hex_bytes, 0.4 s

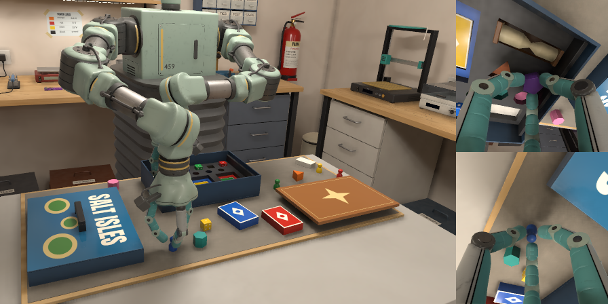R -86 460 695, 0 100 0, -47 0 88, 20, tips 0 -18 147, 15 9 147, -16 9 147. L -137 446 928, -13 99 -9, -13 -11 -99, 23, tips 0 20 147, 17 -9 146, -17 -10 146. Base. Camera 501, 2 36 93, 100 -6 0

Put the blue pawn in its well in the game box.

800800800800800800FFF8008547FF7B67D37FF8497D07FF800800800800800800CFC80086281F8497BE81D7BD7CE80F800800800
